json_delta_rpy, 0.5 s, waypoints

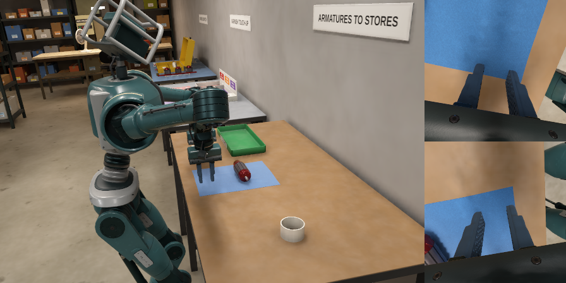R 275 -156 60, 1 5 -100, -100 -1 -1, 30. L 294 28 52, 1 -11 -99, -100 0 -1, 30. Base. Camera 131 -1278 633, 14 92 -36, 98 -18 -6

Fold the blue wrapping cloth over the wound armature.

{"right": {"position": {"x": -0.9, "y": 6.3, "z": -42.0}, "rotation": {"roll": 2.7, "pitch": 0.0, "yaw": 0.1}}, "left": {"position": {"x": -24.0, "y": 2.3, "z": -36.0}, "rotation": {"roll": 0.1, "pitch": 0.2, "yaw": 0.0}}, "base": {"forward": -0.1, "left": -0.2, "turn_left": 0.0}}
